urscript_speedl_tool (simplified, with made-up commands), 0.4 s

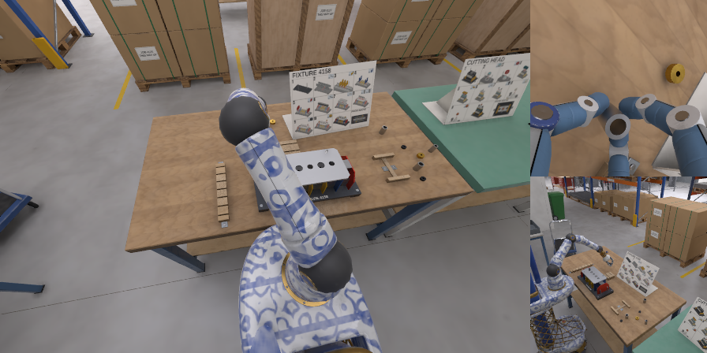R -18 646 699, 5 86 51, 90 -26 34, 12, tips 0 -18 146, 8 4 144, -13 8 146. Base. Camera 714, 0 83 55, 100 0 0

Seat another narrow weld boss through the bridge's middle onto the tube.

speedl(in_tool([-0.089, -0.016, 0.032, 0.05, -0.09, 0.00]), a=5)
rq_move(255)
set_thumb([-0.003, 0.002, 0.000])
set_index([0.003, 0.001, 0.002])
set_middle([0.000, 0.000, 0.000])
set_base([0.000, 0.000, 0.000])
